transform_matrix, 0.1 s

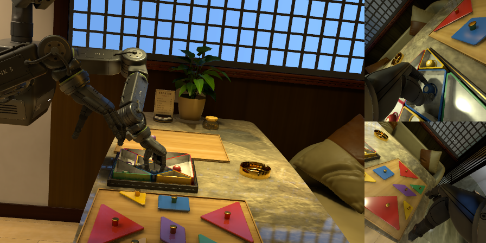R 365 -442 263, 0 0 -100, 100 0 0, 81, tips 13 -10 103, 18 89 104, 3 90 105, -11 90 102, -24 88 86. L 490 -3 34, 0 0 -100, -100 -1 0, 14, tips 13 -20 104, 12 -55 106, 6 -38 53, -9 -35 47, -18 -35 43. Base. Camera 504 -1380 539, 4 97 -23, 99 -2 10
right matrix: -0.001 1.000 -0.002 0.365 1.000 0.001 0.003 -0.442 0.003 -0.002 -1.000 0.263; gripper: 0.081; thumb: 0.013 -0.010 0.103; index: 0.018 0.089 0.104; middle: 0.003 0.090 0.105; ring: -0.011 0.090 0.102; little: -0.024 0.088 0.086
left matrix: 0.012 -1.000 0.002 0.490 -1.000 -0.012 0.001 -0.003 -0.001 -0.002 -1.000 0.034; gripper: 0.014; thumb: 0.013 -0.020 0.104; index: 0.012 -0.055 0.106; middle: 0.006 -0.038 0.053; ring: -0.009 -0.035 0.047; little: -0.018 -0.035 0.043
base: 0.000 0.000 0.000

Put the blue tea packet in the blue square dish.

left matrix: 0.012 -1.000 0.003 0.490 -1.000 -0.012 0.000 -0.003 0.000 -0.003 -1.000 0.032; gripper: 0.000; thumb: 0.013 -0.031 0.103; index: 0.014 -0.045 0.102; middle: 0.006 -0.038 0.052; little: -0.018 -0.035 0.042
